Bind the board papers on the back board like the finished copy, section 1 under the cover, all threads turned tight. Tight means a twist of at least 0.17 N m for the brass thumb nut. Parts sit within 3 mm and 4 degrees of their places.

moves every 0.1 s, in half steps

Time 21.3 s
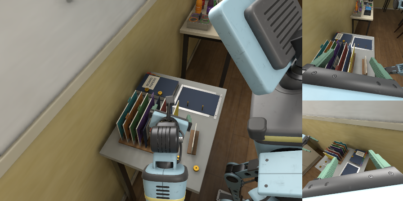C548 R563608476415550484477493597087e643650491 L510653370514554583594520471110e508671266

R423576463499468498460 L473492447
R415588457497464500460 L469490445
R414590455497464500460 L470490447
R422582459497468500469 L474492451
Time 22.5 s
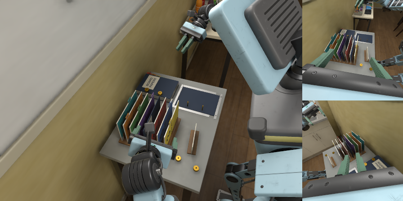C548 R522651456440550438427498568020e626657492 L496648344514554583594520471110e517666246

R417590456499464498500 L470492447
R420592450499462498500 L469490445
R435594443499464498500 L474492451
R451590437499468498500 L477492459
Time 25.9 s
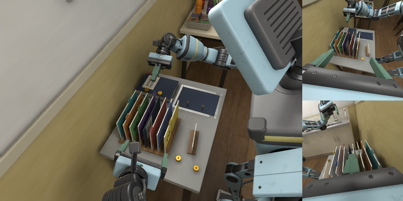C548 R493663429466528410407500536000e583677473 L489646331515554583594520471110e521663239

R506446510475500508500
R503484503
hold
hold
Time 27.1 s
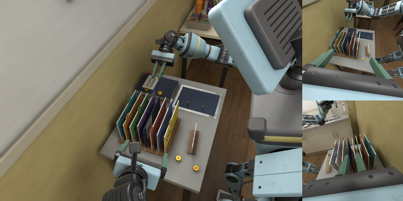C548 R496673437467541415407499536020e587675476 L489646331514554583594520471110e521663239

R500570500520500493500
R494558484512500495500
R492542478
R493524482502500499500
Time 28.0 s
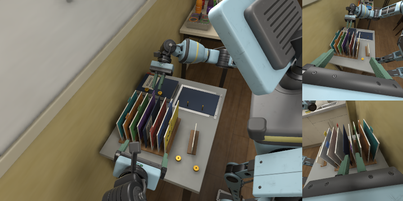C548 R495686434469551419406500535020e587677474 L489646331514554583594520471110e521663239

R495506488
R490512477
R487518469
R488520468
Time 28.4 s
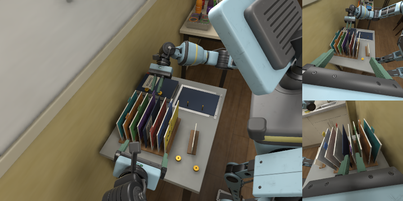C548 R493688430469551419406500535020e586678473 L489646331515554583594520471110e521663239

R489518469
R490514477
R494508487
hold
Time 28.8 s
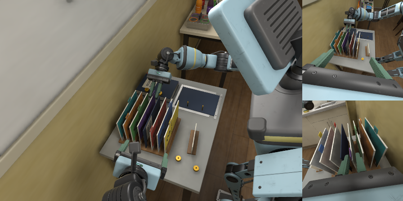C548 R491692425469551419406500535020e584680470 L489646331515554583594520471110e521663239

hold
R500500500500500500480
hold
hold
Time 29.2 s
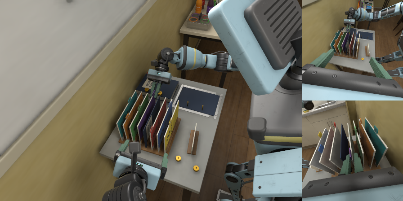C548 R491692425469551419406500535004e584680470 L489646331514554583594520471110e521663239

hold
hold
hold
R504478507
R506452513498500501500
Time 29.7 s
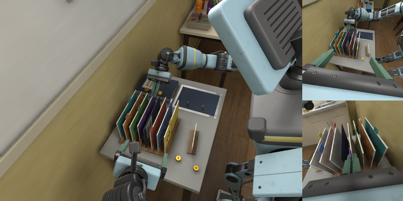C548 R492691426470551419406500535003e584680471 L489646331515554583594520471110e521663239

R507416520490500504500
R510394523480500507500
R510382523466500513500
R508382522456500517500
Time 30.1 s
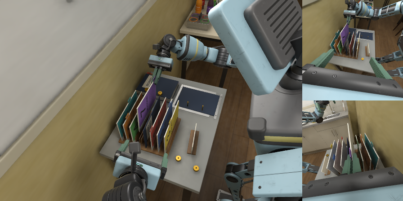C548 R493669430467538413406499535003e584675474 L489646331515554583594520471110e521663239

R510386523449500518500
R515394524448502516500
R537428524451510505500
R559466526455518491500
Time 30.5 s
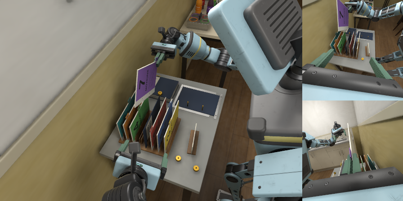C548 R496649434463504407407502537003e588680473 L489646331515554583594520471110e521663239

R576502527459524480500
R584524527462526475500e638552500
R585534525465526472500e644540495
R583534523467524471500e643524488
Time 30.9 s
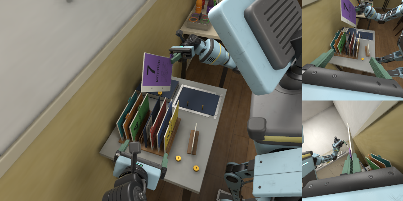C548 R515652441443484419420532551003e617690474 L489646331515554583594520471110e521663239

R581536523467522471500e635520473
R582540524467524471500e630524451
R581548523465524472500e626520438
R579552519466524473500e625506434
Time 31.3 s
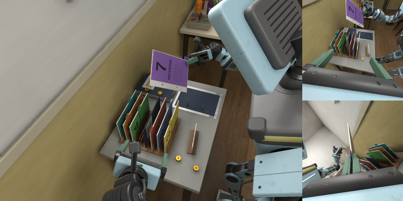C548 R532660446426480436439560552003e645694465 L489646331515554583594520471110e521663239

R581562517467526471500e625496424
R580570516467526471500e621484419
R580580513465526472500e615474413
R580584510465526472500e603468405
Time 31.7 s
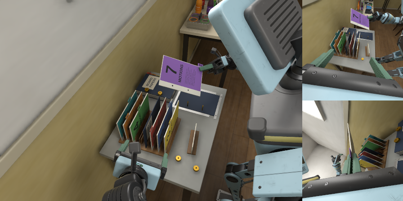C548 R549674449411485457465583544003e671690448 L489646331515554583594520471110e521663239

R582586509464526470500
R582584509464526470500
R577582510468526472500
R572576509471524475500
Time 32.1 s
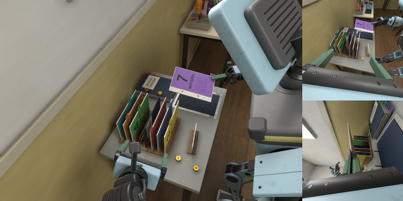C548 R567693451402497478491597524003e689681428 L489646331515554583594520471110e521663239

R556570507477518480500
R538562504484512487500
R520554501491506492500
R508546501
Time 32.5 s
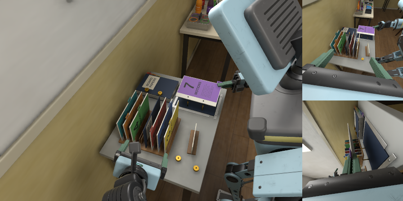C548 R576706452401506488504599512003e693678419 L489646331515554583594520471110e521663239

R503528500
R500510500
hold
hold
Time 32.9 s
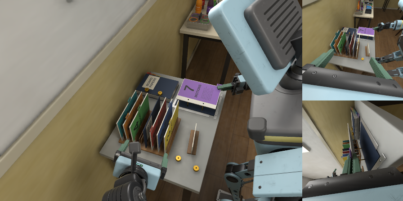C548 R576710452401506488505599512003e692679418 L489646331514554583594520471110e521663239

R499508498
R497514497
R497520497500500503500
R499522498
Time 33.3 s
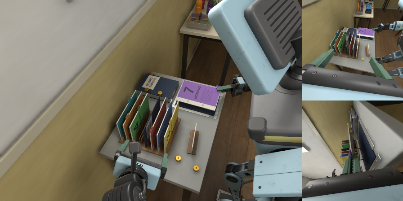C548 R576713452401505488504599512003e690681418 L489646331514554583594520471110e521663239

R500526500
R502528499
R500518500
hold
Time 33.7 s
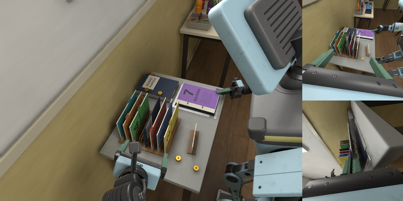C548 R576718452401505488504599512003e688684416 L489646331515554583594520471110e521663239

hold
hold
R500514500500500500500
R500526500500500500510
R500520500500500500506
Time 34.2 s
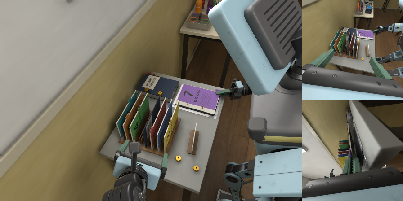C548 R576721452401506488504599512004e688685416 L489646331514554583594520471110e521663239

hold
hold
R504500502
R521498503
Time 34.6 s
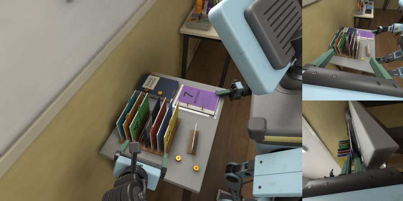C548 R576721452401506488504599512009e687686416 L489646331515554583594520471110e521663239

R541496504500500500511
R553492507
R558484508
R538448504501498502500
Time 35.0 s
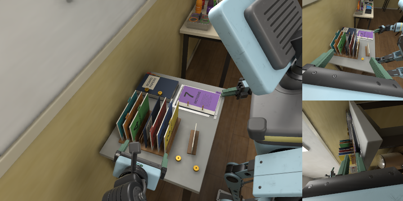C548 R587720453401506488505599512020e691680413 L489646331515554583594520471110e521663239

R510414496504496502500
R478414487515486505500
R455436478529474512500
R442458476536468517500
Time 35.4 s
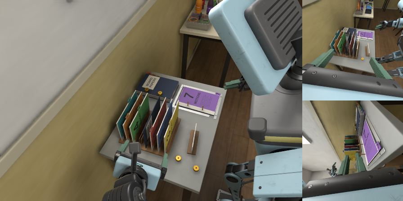C548 R584704451402504479499597523020e694675417 L489646331514554583594520471110e521663239

R438468474536466517500
R438474474537466515500
R440476473538466517500
R440476473538466517500
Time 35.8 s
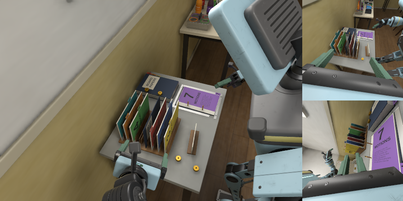C548 R571697446411501455478586546020e687682433 L489646331514554583594520471110e521663239

R441478474537466515500
R442478476537468515500
R442478476537468515500
R442478473537466515500
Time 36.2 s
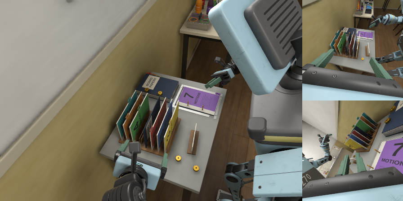C548 R558692440424507436456567560020e674686451 L489646331514554583594520471110e521663239

R441480474537466515500
R442480476537466515500
R444480477537466515500
R442480479538466517500
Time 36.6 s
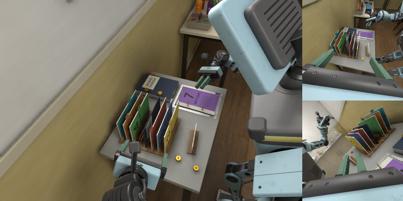C548 R545688435441519422433543561020e655685469 L489646331514554583594520471110e521663239

R443480480538468517500
R443480480538468517500
R443480480537468515500
R442482482537468515500
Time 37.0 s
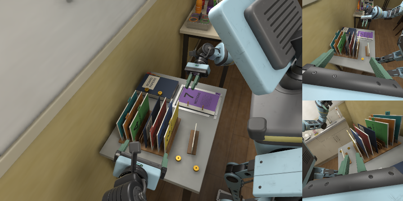C548 R533684431458536417416518551020e632682479 L489646331514554583594520471110e521663239

R443484483534470515500
R442494479527476513500
R441508474519484510500
R449516475510492505500
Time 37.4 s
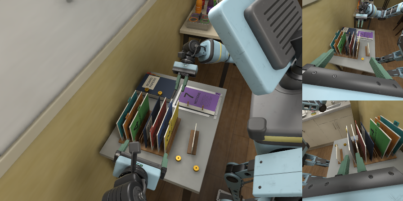C548 R522683427469549419407502537020e610682479 L489646331514554583594520471110e521663239

R462518477
R478512487
R493504495500500500500
hold
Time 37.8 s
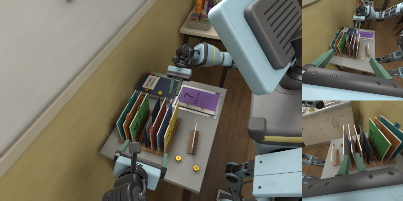C548 R516686423470551419406500535020e604684477 L489646331515554583594520471110e521663239

hold
R496506490
R492514478
R488520468
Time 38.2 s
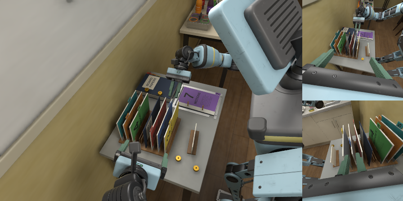C548 R514688420470551419406500535020e604685476 L489646331515554583594520471110e521663239

R487520466
R487518469500502500500
R490516477
R497510487
